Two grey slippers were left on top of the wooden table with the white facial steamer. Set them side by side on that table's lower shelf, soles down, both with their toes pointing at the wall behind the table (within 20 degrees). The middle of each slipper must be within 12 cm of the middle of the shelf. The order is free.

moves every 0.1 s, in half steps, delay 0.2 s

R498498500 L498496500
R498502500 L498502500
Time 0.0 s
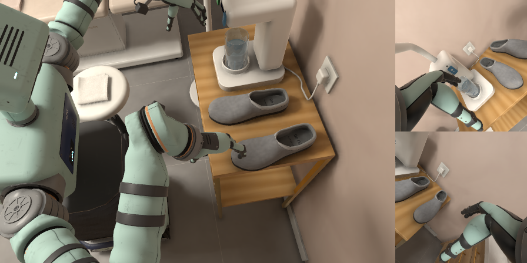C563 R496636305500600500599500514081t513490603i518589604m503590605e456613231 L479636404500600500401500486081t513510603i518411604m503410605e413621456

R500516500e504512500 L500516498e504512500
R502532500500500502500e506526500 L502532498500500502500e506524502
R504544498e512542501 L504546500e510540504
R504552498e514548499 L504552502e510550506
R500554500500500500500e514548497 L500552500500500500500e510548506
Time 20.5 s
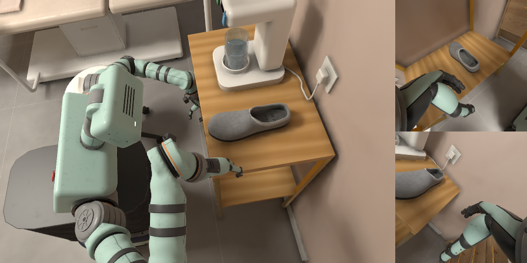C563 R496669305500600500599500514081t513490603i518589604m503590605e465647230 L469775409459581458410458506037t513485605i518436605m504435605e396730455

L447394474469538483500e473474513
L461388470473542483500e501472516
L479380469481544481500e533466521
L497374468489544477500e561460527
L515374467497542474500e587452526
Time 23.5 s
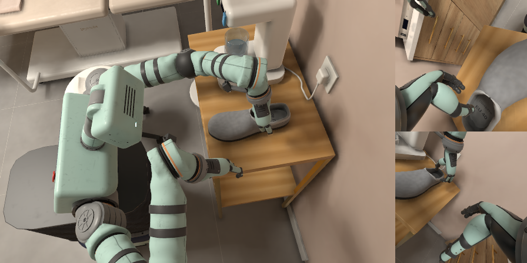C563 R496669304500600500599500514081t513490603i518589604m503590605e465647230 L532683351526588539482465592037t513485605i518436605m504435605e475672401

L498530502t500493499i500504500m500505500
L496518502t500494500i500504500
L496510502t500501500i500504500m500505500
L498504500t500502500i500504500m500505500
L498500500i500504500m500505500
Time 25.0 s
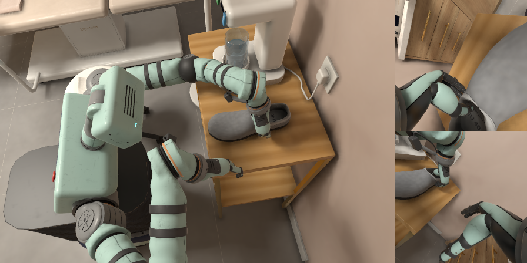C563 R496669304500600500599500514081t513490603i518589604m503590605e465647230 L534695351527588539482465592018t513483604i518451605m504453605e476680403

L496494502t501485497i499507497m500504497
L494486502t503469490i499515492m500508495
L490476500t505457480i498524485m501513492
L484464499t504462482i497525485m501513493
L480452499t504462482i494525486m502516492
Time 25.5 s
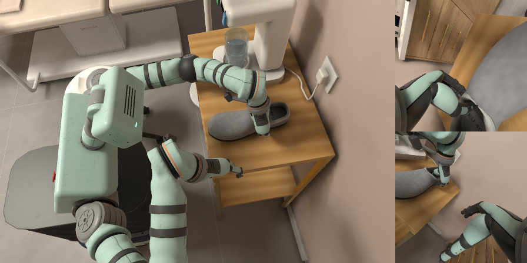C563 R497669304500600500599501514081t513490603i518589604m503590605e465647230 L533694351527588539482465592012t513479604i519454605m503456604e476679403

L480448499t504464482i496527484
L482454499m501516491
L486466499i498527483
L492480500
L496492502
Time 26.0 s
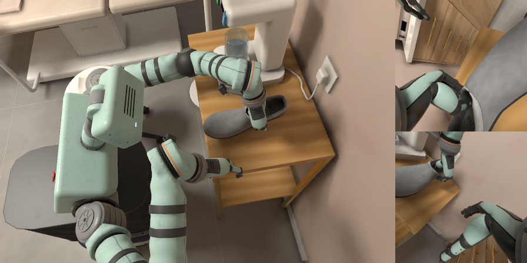C563 R496669304500600500599500514081t513490603i518589604m503590605e465647230 L529683351527588539482465592006t514475603i518455605m503457605e475672403

hold
Lt503467483m501515490
hold
hold
L496498502
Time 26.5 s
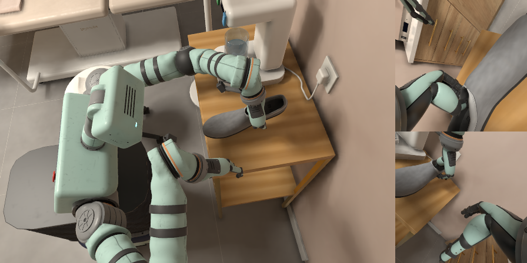C563 R497669304500600500599501514081t513490603i518589604m503590605e465647230 L529681351527588539482465592004t514473603i518455605m504458605e475670403

Lt502469484m501515490
hold
hold
L473490515492496500500
L451484528480492499500
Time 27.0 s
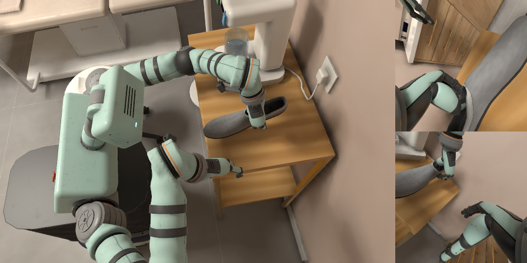C563 R497669304500600500599500514081t513490603i518589604m503590605e465647230 L529681351527588539482465592003t513472603i518456605m504458605e475670403

L432478543472488499500
L418476552468484499500
L403474562462478500500e455532610
L395474569460476502500e439534613
L393476577462474504500e421526615
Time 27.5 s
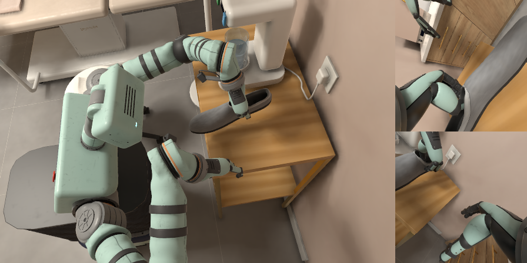C563 R496669304500600500599500514081t513490603i518589604m503590605e465647230 L515678358527593524473484595002t512472602i518457605m504458605e470674422

L394478581466470507500e405518612
L400486588470466511500t504470485i498524485m501516489e387512605
L406494592473464515500e368510598
L416504592479460521500e356498580
L428518591485460529500e361500558
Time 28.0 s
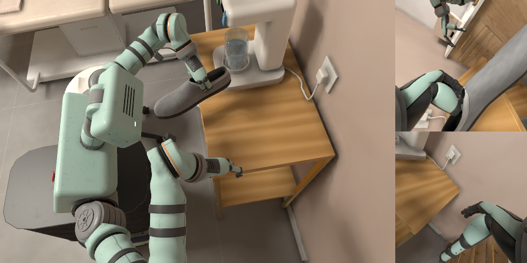C563 R496669305500600500599500514081t513490603i518589604m503590605e465647230 L486673379523597497448515584001t512472602i517458604m504458605e445680453

L440530585491460534500e388516537
L448542582492462538500e421536521
L454552580494462540500e439552513
L457562578496462538500
L457570574498462538500
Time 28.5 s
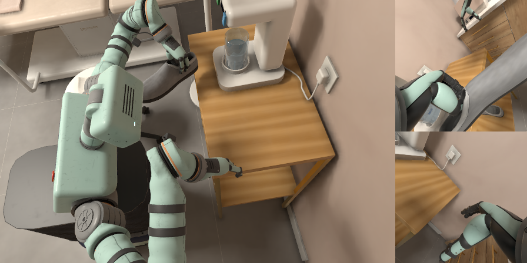C563 R496669305500600500599500514081t513490603i518589604m503590605e465647230 L467680402502599486418510556001t511472602i517459604m504458605e413685467

L455578572498462538500
L459588570498460536500
L463596568498460536500e428554489
L467602563501458532500e437556481
L472608555503456528500e441556475
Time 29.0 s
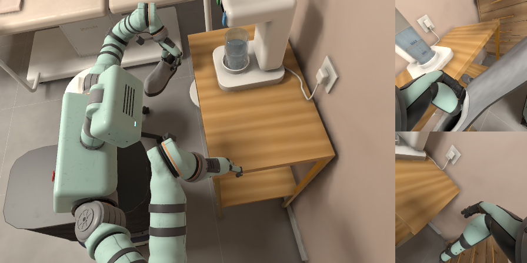C563 R496669305500600500599500514081t513490603i518589604m503590605e465647230 L455702423476594476405482523001t511472603i517459604m504458605e394703467

L480616545503454526500t506470485i498521486m501517488e451560470
L490620538505452522500e463566466
L503620524511452517500e480570461
L514618511516452511500e494574456
L526612497520452507500e510572454
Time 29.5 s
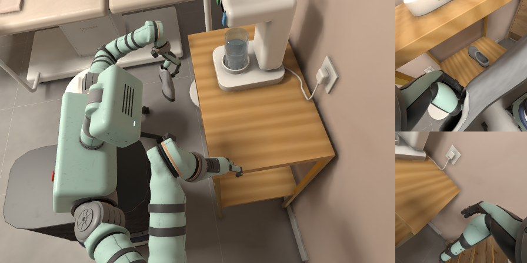C563 R496669305500600500599500514081t513490603i518589604m503590605e465647230 L449733436466586463411457483001t512472603i518459604m504458605e378720459

L537608488522452507500e526570455
L547600480524452505500e544564456
L557592474526452503500e558558457
L565586471526454503500e574554455
L573584469526454505500e586552448
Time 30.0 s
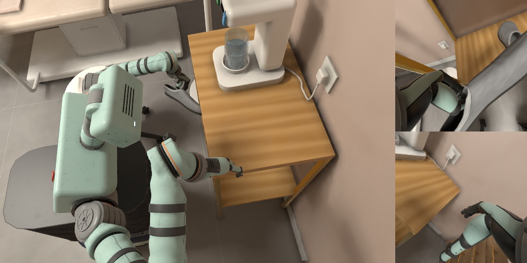C563 R496669305500600500599500514081t513490603i518589604m503590605e465647230 L458765436474590464433457440001t512472603i518458604m504459604e382738447

L582580466526454503500
L590574464524454501500
L596568464522454501500
L600562466520456499500
L593552470518462495500
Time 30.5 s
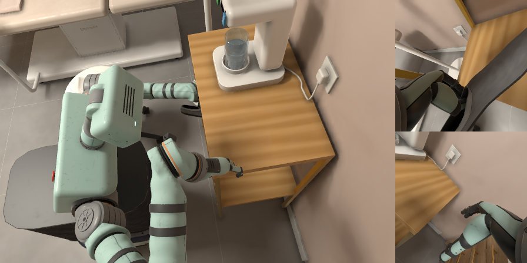C563 R496669305500600500599500514081t513490603i518589604m503590605e465647230 L479789429482596476469472409001t513473603i518458604m504459604e407751432

L585542476516466493500
L571530481512474491500
L555520486510482490500
L530508493
Le516490503
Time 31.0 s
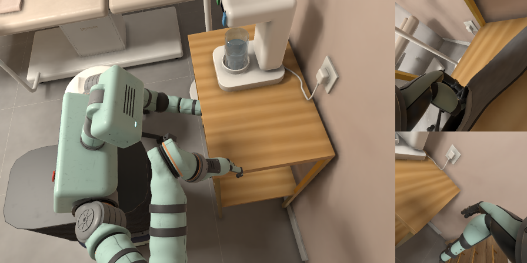C563 R497669305500600500599500514081t513490603i518589604m503590605e465646230 L504804422490599487502487401001t513473603i518458604m504459604e434749416

hold
hold
hold
hold
L500496498
hold
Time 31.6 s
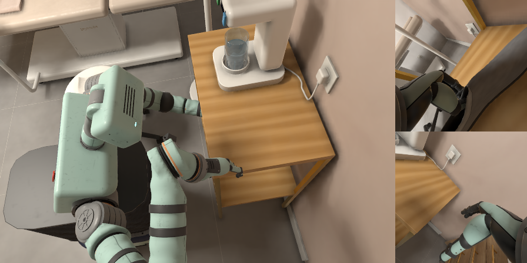C563 R496669304500600500599500514081t513490603i518589604m503590605e465647230 L508805421493599489506489401001t513473603i518458604m504459604e439747415

L500494498
L498494498
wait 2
L510514500503490486500
L524532501505482474500
L524532499505484474500
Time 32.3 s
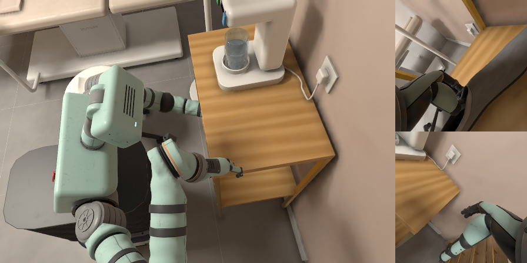C563 R496669305500600500599500514081t513490603i518589604m503590605e465647230 L509805421493599489506489401001t513473603i518458604m504459604e439747414

L520524499507486476500
L514516501505490482500
L508510500503494488500t503476490i498516490m501513491
L504504500502496494500t501491498i499505498m500504498
L500504500t500500499i500499501m500499501
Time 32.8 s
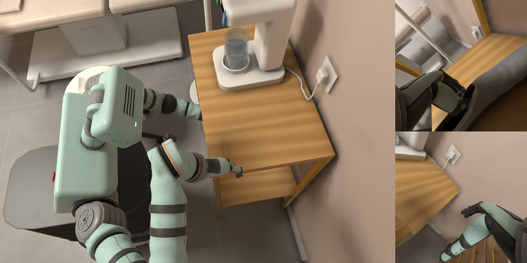C563 R496669304500600500599500514081t513490603i518589604m503590605e465647230 L515814421514599495517493402001t513473603i518459604m504459604e442746411

Lt500500499i500497501m500498501
Lt500500499i501497500m500497500
Lt500500499i500496500m500497500
Lt500503500i500491500m500491500
Lt501509501i500484501m500482500
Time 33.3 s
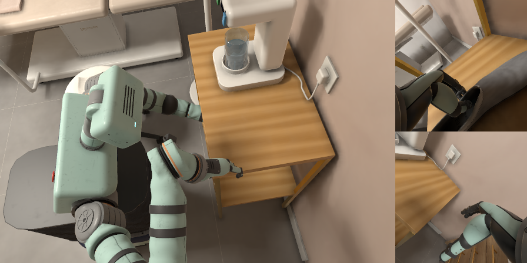C563 R497669304499600500599501514081t513490603i518589604m503590605e465647230 L516815421517599496519493402007t513477603i518458604m504458604e443745410

Lt500513501i500482501m500477500
Lt500508501m500485501
Lt500502501m500494501
Lt500498501
L498492498i500499500
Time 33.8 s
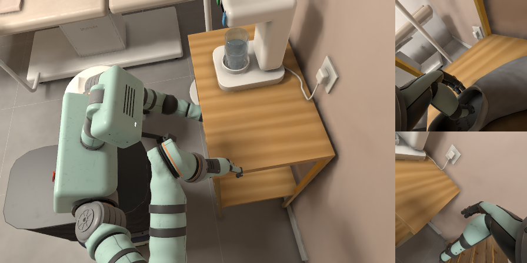C563 R496669304500600500599500514081t513490603i518589604m503590605e465647230 L516815422517599496519493402038t513488604i518439605m503436604e443746411

L494472498500502500500
L488450499500506500500
L476434503502514502500
L460428504504526504500e448518540
L432438501508536508500e430520547
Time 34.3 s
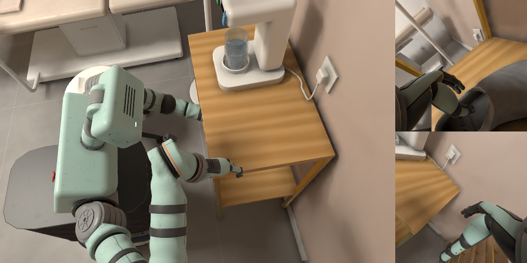C563 R497669304499600500599501514081t513490603i518589604m503590605e465647230 L515810421517599496517493402037t513486605i518436605m503436605e439747413

L408450496511542513500t500502499i500497500m500498500e414520546
L401448484509546512500t500508499i500491500m500492500e410516542
L401440470506548510500t500513500i500486500m500487500e414510536
L404436460502548510500t500517500i500484500m500483500e423504531
L410434456500546510500m500488500e433498525
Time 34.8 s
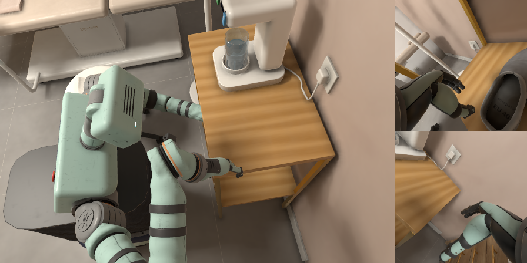C563 R496669305499600500599501514081t513490603i518589604m503590605e465647230 L495793420509600499483500401041t513488604i518433605m503434605e417753424

L420438458500542510500i500494500e445496516
L432444463500538508500e458498508
L445454470500530508500e470500503
L459464476498522506500e480502499
L477478487498514504500
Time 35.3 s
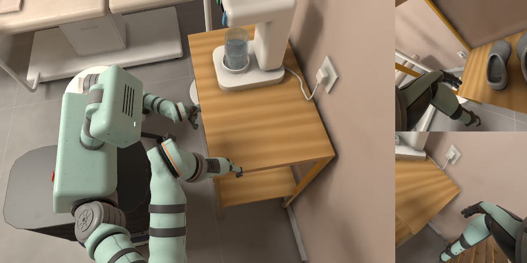C563 R496669305500600500599500514081t513490603i518589604m503590605e465647230 L473777409501600498444499417074t513504604i518417605m503417605e399753431

L490492496
hold
hold
hold
hold
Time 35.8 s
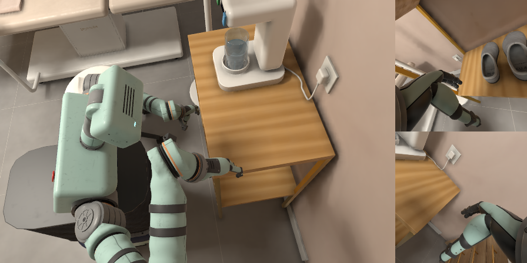C563 R496669305500600500599501514081t513490603i518589604m503590605e465647230 L467772405498600497435496424075t513505604i518417605m503417605e395753431

hold
hold
hold
hold
hold
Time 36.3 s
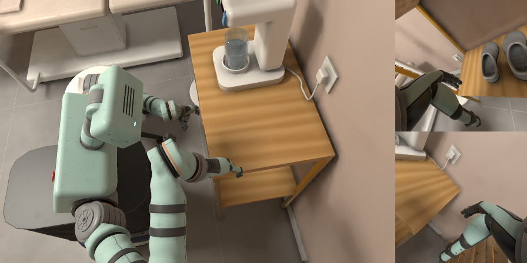C563 R496669305500600500599500514081t513490603i518589604m503590605e465647230 L467772405498600497436496424075t513505604i518417605m503417605e395753430

hold
hold
hold
hold
hold
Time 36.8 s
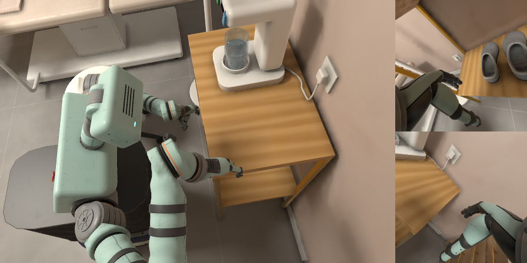C563 R496669305500600500599500514081t513490603i518589604m503590605e465647230 L467772405498600497436496424075t513505604i518417605m503417605e395753430

done
